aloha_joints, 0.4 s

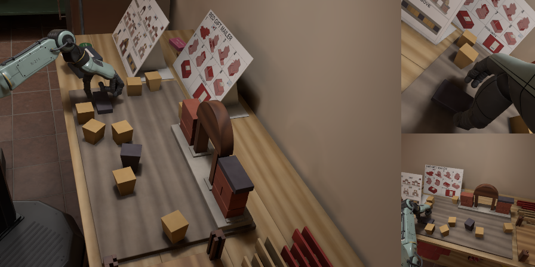R joints -81 -11 112 -22 -71 38, 198 399 69, 0 0 -100, 71 71 0, 72, tips 20 10 149, 31 101 150, 8 101 150, -13 49 80. Torso joints 765. Base. Camera 941 -586 926, -25 73 -64, 90 41 12
[-1.418, -0.189, 1.948, -0.383, -1.240, 0.658, 0.62, 0.020, 0.010, 0.149, 0.031, 0.101, 0.150, 0.008, 0.101, 0.150, -0.013, 0.049, 0.080, 0.765, 0.000, 0.000, 0.000]

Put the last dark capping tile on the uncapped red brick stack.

[-1.416, -0.194, 1.867, -0.395, -1.158, 0.692, 0.53, 0.020, 0.015, 0.149, 0.031, 0.096, 0.150, 0.008, 0.096, 0.150, -0.013, 0.049, 0.079, 0.765, 0.000, 0.000, 0.000]
